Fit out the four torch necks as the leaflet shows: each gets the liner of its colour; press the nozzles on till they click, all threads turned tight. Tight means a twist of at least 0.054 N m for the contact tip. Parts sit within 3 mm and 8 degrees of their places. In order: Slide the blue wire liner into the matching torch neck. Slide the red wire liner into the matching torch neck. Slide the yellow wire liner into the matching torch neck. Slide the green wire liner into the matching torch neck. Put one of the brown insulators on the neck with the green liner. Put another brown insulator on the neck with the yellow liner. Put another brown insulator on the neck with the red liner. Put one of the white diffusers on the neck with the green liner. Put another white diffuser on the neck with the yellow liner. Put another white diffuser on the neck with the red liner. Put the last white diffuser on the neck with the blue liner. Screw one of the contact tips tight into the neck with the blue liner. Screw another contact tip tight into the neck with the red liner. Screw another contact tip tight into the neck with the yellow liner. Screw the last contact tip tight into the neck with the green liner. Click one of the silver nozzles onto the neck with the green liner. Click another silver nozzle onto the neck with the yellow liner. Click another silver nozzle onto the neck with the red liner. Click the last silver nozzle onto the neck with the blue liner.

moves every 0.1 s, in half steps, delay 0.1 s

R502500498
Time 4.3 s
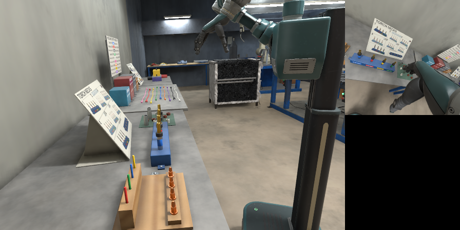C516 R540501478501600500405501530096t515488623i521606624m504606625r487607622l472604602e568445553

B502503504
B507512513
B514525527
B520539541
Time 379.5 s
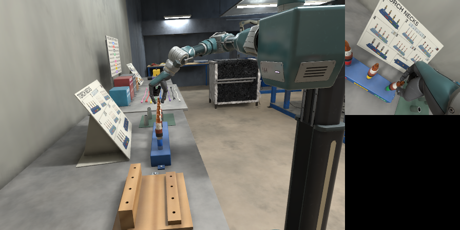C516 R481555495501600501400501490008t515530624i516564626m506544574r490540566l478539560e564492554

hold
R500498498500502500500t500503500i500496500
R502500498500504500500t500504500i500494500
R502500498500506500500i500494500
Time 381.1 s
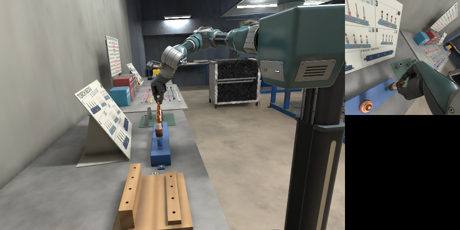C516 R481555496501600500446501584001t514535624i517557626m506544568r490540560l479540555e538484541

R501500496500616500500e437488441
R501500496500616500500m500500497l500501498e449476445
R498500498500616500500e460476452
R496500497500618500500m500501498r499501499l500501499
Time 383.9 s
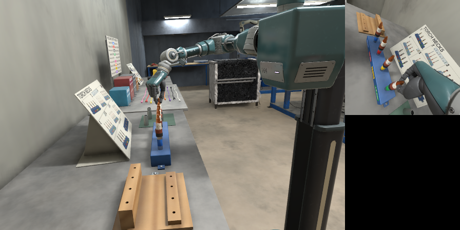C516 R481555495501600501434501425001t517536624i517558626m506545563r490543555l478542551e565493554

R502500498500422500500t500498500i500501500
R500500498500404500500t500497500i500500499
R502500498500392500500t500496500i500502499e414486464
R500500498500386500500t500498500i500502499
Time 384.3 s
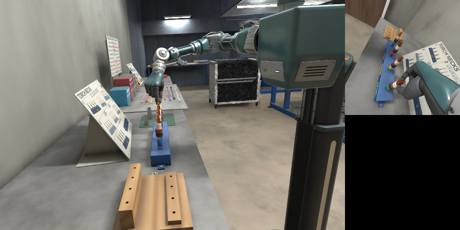C516 R481555496501600501477501403005t517534624i516562627m506545563r490543555l478542551e556491551

R500498498502386500500
R503498496502386500500
R503498496502386500500e412490438
R503500496502386500500i500501500m500499502r500499502l500500501
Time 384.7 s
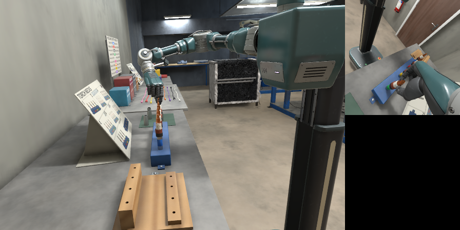C516 R481555496501600500553500415008t517532624i516564626m506545562r490543555l478542551e538489542

R501498496502386500500t499500500i499500500m500499506r500498504
R502500498502386500500t498499500m500499504r500497505l501498505
R502500498502384500500i499499500m500500507r500499506l501499503e459488456
R502500498502384500500m500500505l501498504
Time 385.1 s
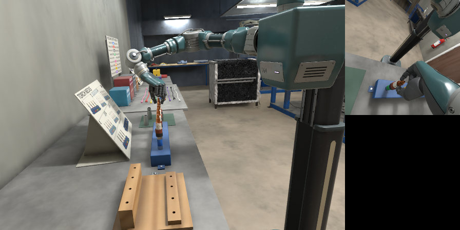C516 R481555495501600500597499477008t516531624i515565626m506544567r490541559l478541553e525487531

R502498498502386500500m500500505r500500504l501498503e480470471
R502498498502386500500r500500502e489462478
R502498498502386502500m500500502r500500502l500500502
R502498498502386502500
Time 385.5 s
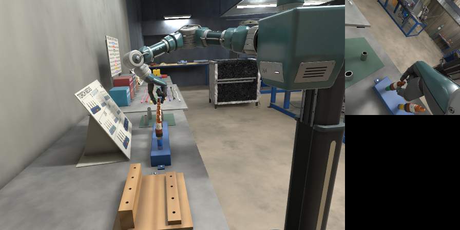C516 R481555495502600500585499553008t515531624i515564626m507543573r490540565l479538558e521481525

R502498500502386500500
R502498500502386500500e529484528
R503500496500386500500
R504500497500386500500
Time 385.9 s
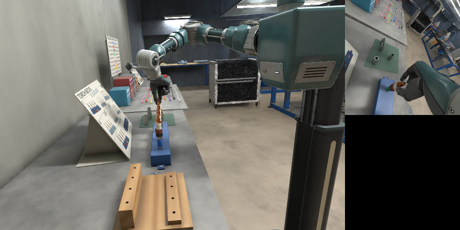C516 R481555495501600500522499598008t515531624i515564626m507543574r490540566l479539559e524478528

R504500499500386500500
R504498499500386500500e585538574
R504498499500388500500
R502498500500388502500
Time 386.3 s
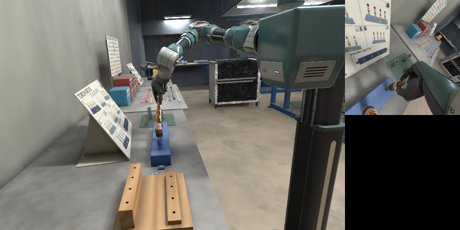C516 R481555495502600500446501584008t515531624i515564626m507543574r490540566l479539559e537480540

R500498498498388502500
R502498498498392502500
R502498500498398502500
R500496502498428502500
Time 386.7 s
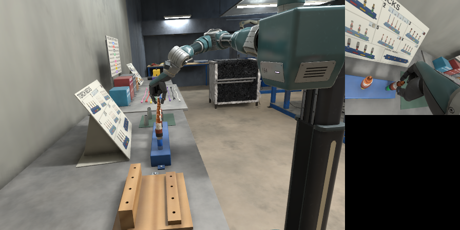C516 R482555495502600501403502523008t515531624i515564626m507543574r490540566l479539559e557488551

R498496502498466502500
R500498498
hold
hold
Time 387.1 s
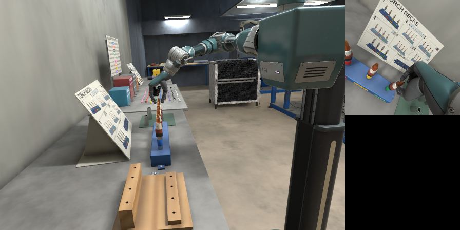C516 R481555495501600501400501490008t515531624i515564626m507543574r490540566l479539559e564492554

R502500498500502500500t500503500i501495500
R502500498500504500500t500504500i501494500
R502500498500508500500i501494500
R502498498500510500500t500503501i500496500
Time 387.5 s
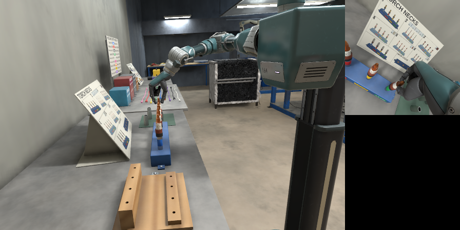C516 R481555495501600500400501492004t515533624i516560626m507543574r490540566l479539559e564492554

R502498498500516500500t500501500i500496499
R502500498500524500500t500506498i501491497m500500499r500500499l500500499
R502500498500542500500t501511496i502487495m500500497r500500497l501500497
R503500496502562500500t502513495i503486494
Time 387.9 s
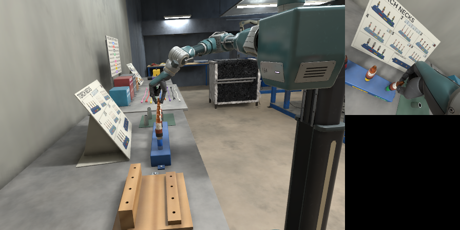C516 R481555496501600500400501503002t515534624i516558626m507543574r490540566l479539559e563491553

R503500496502586500500t502514495i503485494m500500497r500500497l501501497
R503500496500604500500i502486495m500500497r500500497
R503500496500612500500m500500497l500500498
R503500496500616498500m500500497r500500497l500500498
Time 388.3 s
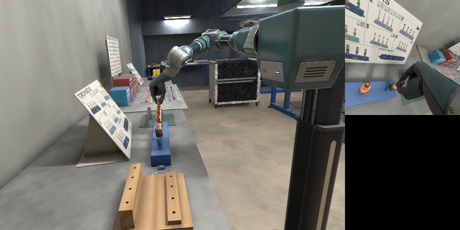C516 R481555496501600500416501554000t514535624i517557625m507544570r490540562l479540555e549487548

R501500496502616498500e406482435
R501500496502616498500t504514496m500500497r500501497l500501498
R501500496500616498500e433492441
R501500496500616500500m500500497r500501498e447478444
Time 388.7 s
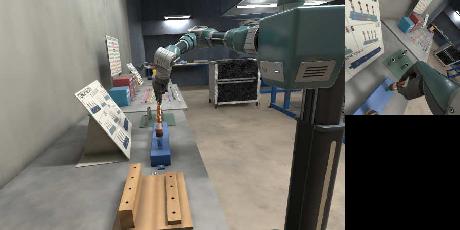C516 R481555495501600501479500598000t513535624i516556625m507544566r490541559l479540553e531484535

R498500498500616500500m500501498l500501499
R498500498500616500500
R498500498498616500500t505514496m500501499r499501499l500501499
R498500500498616500500
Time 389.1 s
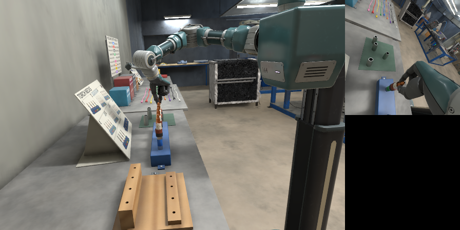C516 R481555495501600501555499583000t513535624i516557626m507545564r490542557l478541551e522483527

R498500500498616502500
R498500500498616502500
R498500500498618502500e521512525
R498500502498618502500
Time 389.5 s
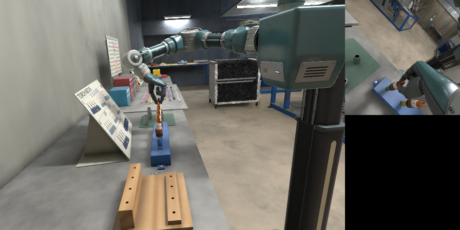C516 R481555495501600501598499520000t513536624i516558626m507545563r490542556l478542551e522487527

R498500502500618502500t506513496r500501499
R500500502500616502500
R500500502498616502500
R499500504497618504500e581504561
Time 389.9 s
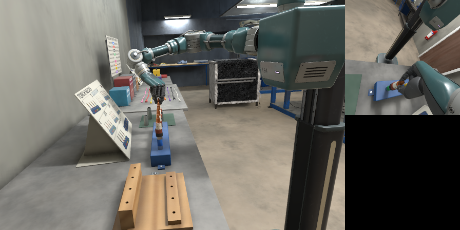C516 R481555495502600502583499444000t515536624i516558626m507545563r490543556l478542551e530489535

R499500504497618504500
R501500504500618502500
R501500504500616502500
R502500502500614502500
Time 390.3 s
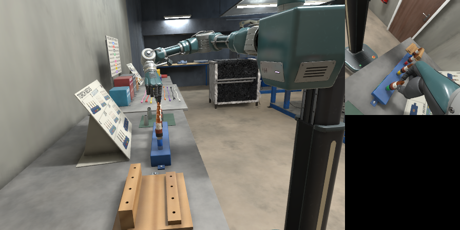C516 R481555495502600501517501402000t516536624i516558626m507545563r490543556l478542551e546490547

R504498503499606504500
R504498501499598504500t502512496
R502498500497576504500
R502498498497542504500
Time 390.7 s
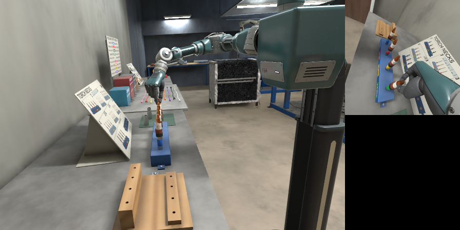C516 R481555495502600501447502415000t516536624i516558626m507545563r490543556l478542551e562492553

hold
hold
hold
R502498500500486500500t501507498i501491498
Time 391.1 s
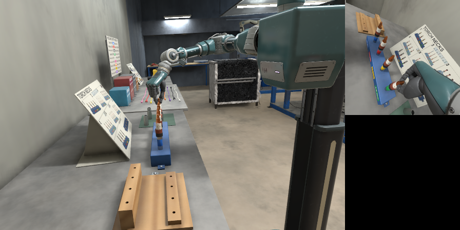C516 R481555495501600500432501426000t516536624i516558626m507545563r490543556l478542551e565493554

R502498500500470500500t500501500i500499500
R502500500502444500500t500499500i500501500
R502500498502422500500t500498500i500501499
R500500498502404498500t500498500i500501499e429484474
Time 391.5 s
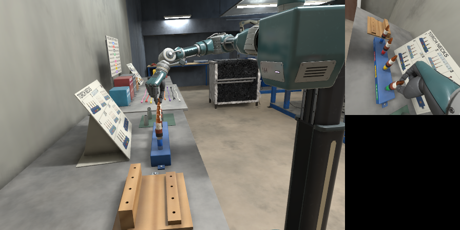C516 R481555496501600501448501415002t517535624i515560627m507545563r490543556l478542551e562493553

R501500496500392498500t500497500i500501499
R503500496500386500500t500497500i500502500
R503500496500386500500i500502500e408492449
R502498498500386500500
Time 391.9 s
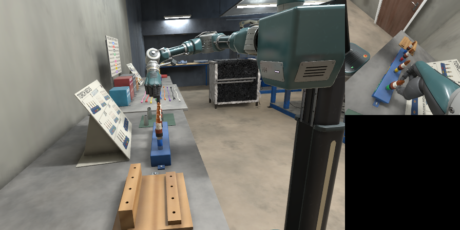C516 R481555495501600501517500401007t516532624i515563626m507545563r490543556l478542551e546490547

R503498496500386500500
R503500496502386500500t499500500m500500502r500499502l500499501e425488439
R502500498502386500500t499499500i500499500m500498507r500498506l501498506
R502498498504386501500m500499504r500499505l500499504
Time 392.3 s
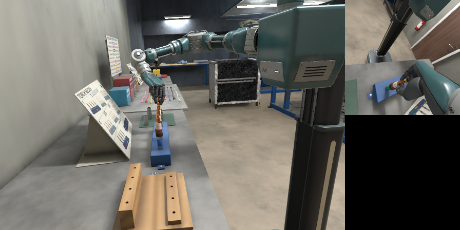C516 R481555495501600499581499442009t516531624i515565626m507545563r490543556l478541551e530489536

R502500498502386500500m499499506r500499503l500499503
R502498498502384500500m499500505r500498503l500500502e469474461
R502498498502384500500m500500505r500498504e478466469
R502498498502386502500l501500502
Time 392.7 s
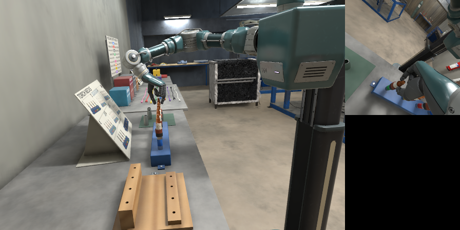C516 R481555495502600499599499516008t516530624i515564626m506543571r490540562l478540556e522486527

R502500498502386502500m500500502r500500502
R502500500502386500500r500501501l500500502e511478508
R502498498502386500500r500501501l500500502
R502498498500386500500
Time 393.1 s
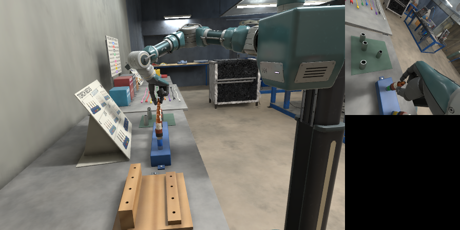C516 R481555495501600500558499582008t516530624i515564626m506543574r490539565l478540558e522481526

R504498499500386500500
R504498499500386500500
R504498499500388500500
R502500498500388500500
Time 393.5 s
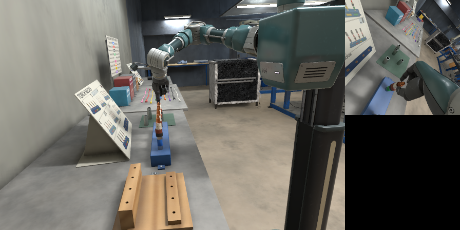C516 R481555495502600500482500598008t516530624i515564626m506543574r490540566l478540559e529479533

R503500496500386502500e599546576
R502498498500386502500
R504498503500388502500
R502498500498392502500
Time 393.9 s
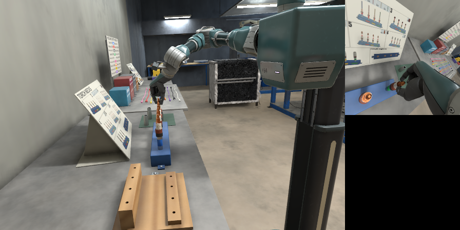C516 R481555495502600501418501557008t516530624i515564626m506543574r490540566l478540560e547485547

R502498498498398502500
R500498500498428502500
R498498500498466502500
hold
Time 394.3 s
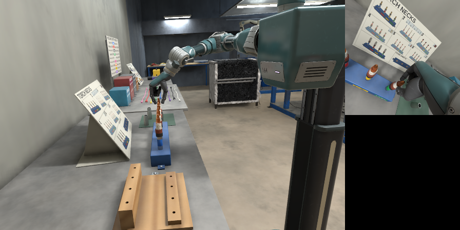C516 R482555495501600501400501494008t516530624i515564626m506543574r490540566l478540560e564492554

hold
R502498500
hold
Rt499504500i500494500
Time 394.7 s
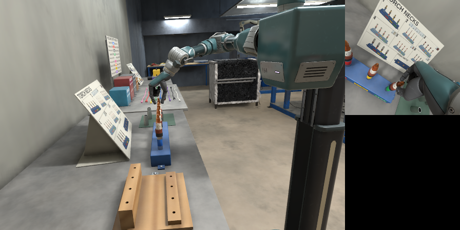C516 R481555495501600500400501490008t516530624i515564626m506543574r490540566l478540560e565492554

R503498496500502500500t499505500i500493500
R503500496500504500500t500505500i501493500
R503500496500508500500t501500500i501494500
R502500498500512500500t501508497i502490496m500500499l501500499
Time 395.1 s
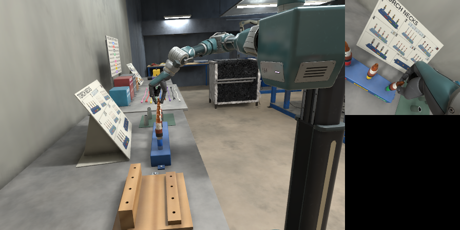C516 R481555495501600500400501492003t515533625i516559626m506543574r490540566l478540560e564492554

R504500499502518500500t502519493i503480491m500500497r500500497l501500498
R504500499502526500500t503529488i505472485l501500497
R504500497500544500500m500500497r500500497
R504500497500566500500m500500497r500500497l501500498
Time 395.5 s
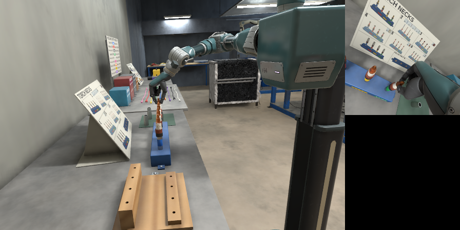C516 R481555495501600501400501504000t515535624i516556626m506543572r490540564l479540557e562491553

R503500496500590498500m500500497r500500497l500500498e419468469
R503500496500606498500t506526489m500500497r500500497l500500498
R503500496502612498500
R503500496502614498500t509526488m500500497r500501497l500501498e400474436
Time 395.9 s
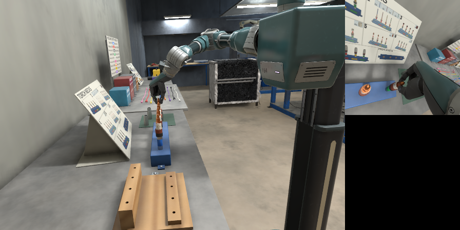C516 R481555495501600500418501557000t511536624i517556625m506543568r490540560l479540555e548486547

R503500496502614498500
R502500498500614500500t510526489m500500497r500501498l500501498
R503500496500614500500e439498445
R501500496500614498500t511527489m500501498r500501499l500501498e448490449
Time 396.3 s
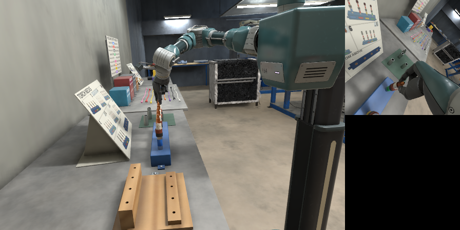C516 R481555495500600500481500598000t511536623i517556625m506544565r490541558l478541553e530483535

R499500496500614498500e458480452
R498500498500616500500e471486464
R498500498500616502500t511527488i504474487m500501499r499501499
R498500498498614500500
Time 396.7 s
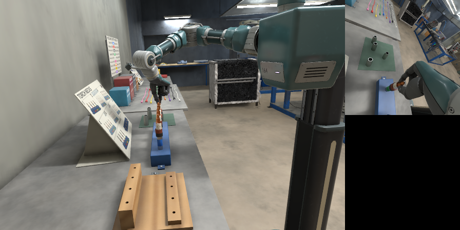C516 R482555495501600501556499583000t511536624i517556625m506545563r490542557l478542551e522480526

R496500499498614502500
R496500499498610502500
R498500500498596502500t512527488r500501500e512512518
R498500500498578502500
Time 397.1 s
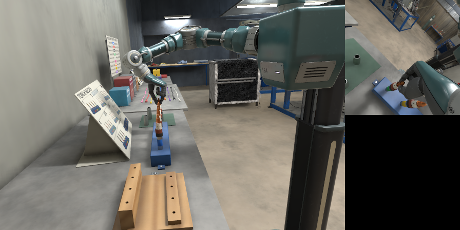C516 R482555495501600501598498520000t512536623i516556626m506545562r490542556l478542551e521484526

R496500499500560502500
R496500499500544502500
R496498499498524502500
R496500499497510504500t515526488
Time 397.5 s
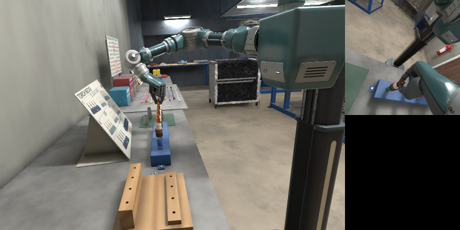C516 R482555495502600502597498477000t511537623i517556626m506545562r490543556l478542551e524485529

hold
hold
R496498499t511518494i502482493
R496496499t503504499i501496499
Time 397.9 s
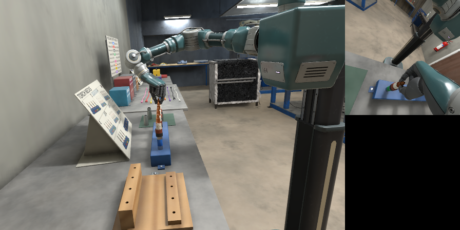C516 R482555495502600501596498474000t510537623i517556626m506545562r490543556l478542551e525485530

Rt501499500i501500500
R498494498t501498500i501501500
R500488498t501497500i500500499
R500480498t500497500i500500499
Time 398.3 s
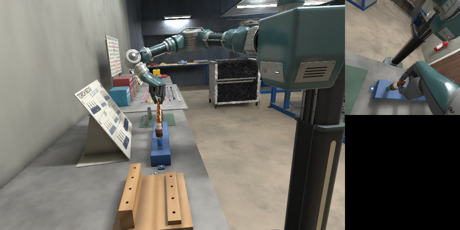C516 R481555495502600501596499473003t510535623i517560626m506545562r490543556l478542551e525485530

R500466498t501494500i499505499m500500502r500499502l500499501
R503458496t503495501i499505499m500497504r500500504l501497503
R503460496i498504499m500498508r500499504l500499504
R504470499t503498501i499501500m500499504r500497504l501499503
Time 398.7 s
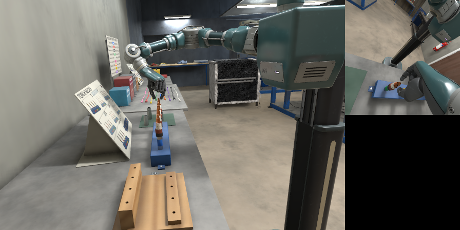C516 R481548495501600501596499473010t512529624i516565625m506543566r490542559l478540553e526483531

R502482498m500500503r500497504l501500505
Rm500500502r500498504
Rr500500502l500500504
R502500498m500500502r500500502l500500502
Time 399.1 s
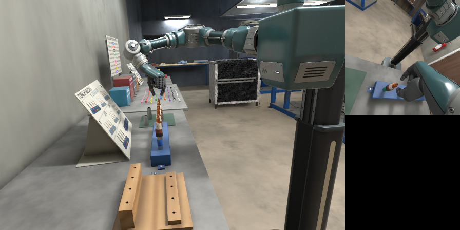C516 R481545495501600500596499473011t514528624i515566625m507543570r490539564l479539558e526482531

Rm500500502r500501501
Rt501499500i500502500m500500502
Rt500491502i500512502m499501513
Rt500477502i504525502m498509533
Rt500467499i507533499m498542548r500500501
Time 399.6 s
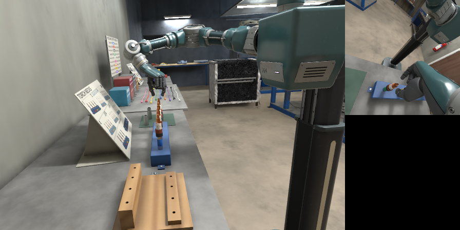C516 R481545495501600500596499473021t515522626i515574627m506542581r490540565l479539560e526482531

Rt501470496i505524497m499555538
Ri505514497m502546517
Rt500492498m502527502
hold
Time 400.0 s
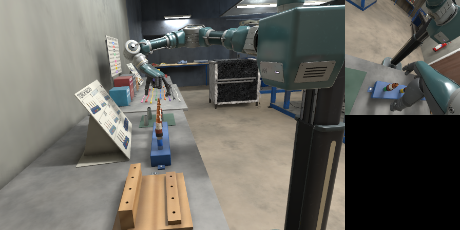C516 R481545495501600500596499473096t515489623i522605625m506598626r490540566l479539560e526482531

hold
R499496504500492500500t500509502i500498501m500497500
R495496509500478500500t500515502i500492501m500491500
R487504518500460500500t500516501i500489501m500488500
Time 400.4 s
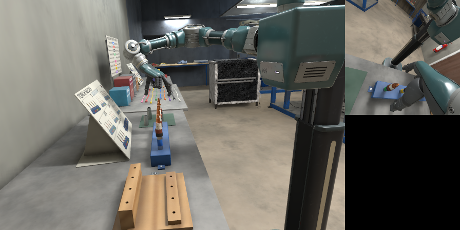C516 R481545496501600500597499477096t515493624i523604625m506603626r490540566l479539560e526482531

R482514526502444500500t500512500i500488500m500489500
R480520530502428500500t500510500i500489500m500488500e477500475
R482522530502418500500t500512500i500489500m500488500e483496479
R484522526502414500500t500514500i500489500m500488500e490494487
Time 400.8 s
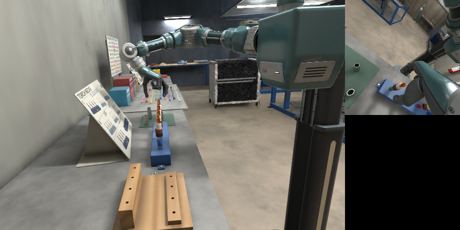C516 R477548501501600500598499518063t515510625i523588626m506587626r490540566l479539560e523482527

R485522524502414502500i500489500m500488500e497496496
R485520524502414502500t500502500i500489500m500493500e505496505
R485520522502414500500t500502500i500495500m500495500e513496512
R487520522502414500500t500499500i500499500m500499500e516494516
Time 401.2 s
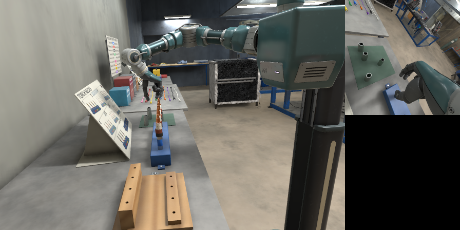C516 R473553507500600500572500570039t515520625i523574626m506575626r490540566l479539560e522481526

R487520520502414500500t500505499i500498499m500497499r500500499l500500499
R487518520500414500500t500502500i500498500m500498500r500501500l501500500
R487518520500414500500t500504499i500497499m500498499r500500499
R487518520500416502500t500499500i500499500m501500500r500500501
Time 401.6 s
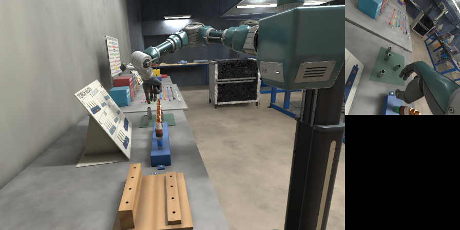C516 R470557511501600500520500598034t515523624i523572625m506572625r490540566l479539559e526480531

R489522521502416502500e554522550
R487520520500414502500m500500501e562530553
R487522520500414500500e567542553
R487522520500414502500
